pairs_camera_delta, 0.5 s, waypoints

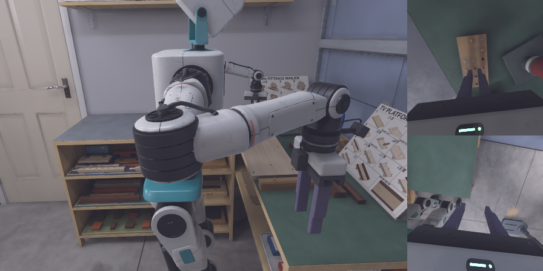R 227 176 553, 2 93 37, 4 37 -93, 60. L 309 -104 1543, 2 93 36, 98 6 -20, 16. Base. Camera 542, -2 -93 -36

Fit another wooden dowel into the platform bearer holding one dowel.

R: position x=+0 y=+1 z=+0 | L: position x=+0 y=+2 z=+5 rotation rx=+0.4 ry=+0.1 rz=-0.1 | base forward=+0 left=+0 turn_left=+0.0
